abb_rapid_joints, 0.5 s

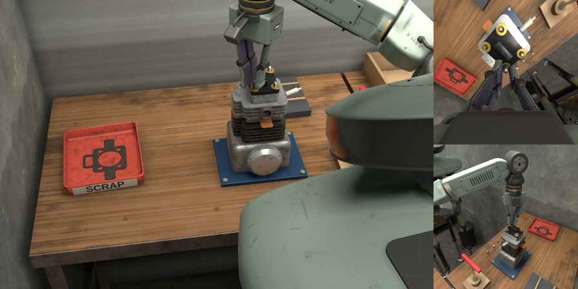R joints 53 120 -70 88 -58 108 -83, 691 1 249, 0 0 -100, -78 -63 0, 13. Torso joints 605. Base. Camera -133 288 846, 73 -19 -66, -26 -97 -2
MoveAbsJ [52.7,120.5,-70.2,88.4,-58.5,107.9,-82.8], vmax, fine, tool0;
g_MoveTo 13.3;
Set_torso [605.1];
Set_base [0.0,0.0,0.0];

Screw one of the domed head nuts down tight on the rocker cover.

MoveAbsJ [52.6,120.8,-70.8,88.0,-58.1,107.5,-18.7], vmax, fine, tool0;
g_MoveTo 7.7;
